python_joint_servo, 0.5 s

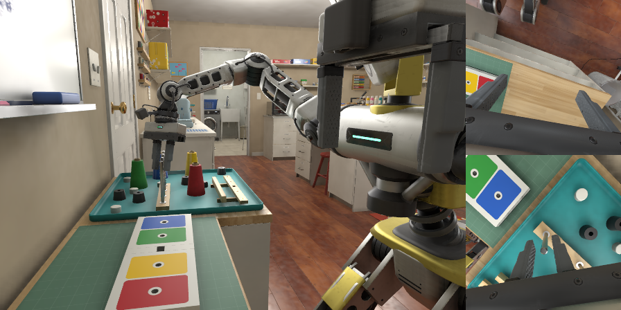R joints -29 133 14 89 -41 61 -43, 479 -367 127, 16 18 -97, 75 -66 0, 28. L joints 137 57 -100 108 125 -110 55, 340 252 268, 0 0 -100, 0 100 0, 110. Torso joints 225. Base. Camera 535 459 304, -30 -94 -18, -95 31 0
right.servo_j([-0.513, 2.326, 0.250, 1.559, -0.714, 1.068, -0.745])
right.gripper.move(0.028)
left.servo_j([2.399, 0.993, -1.742, 1.879, 2.175, -1.926, 0.958])
left.gripper.move(0.110)
torso.move(0.225)
base.move(0.000, 0.000, 0.000)

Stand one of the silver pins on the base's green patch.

right.servo_j([-0.541, 2.315, 0.242, 1.577, -0.731, 1.021, -0.743])
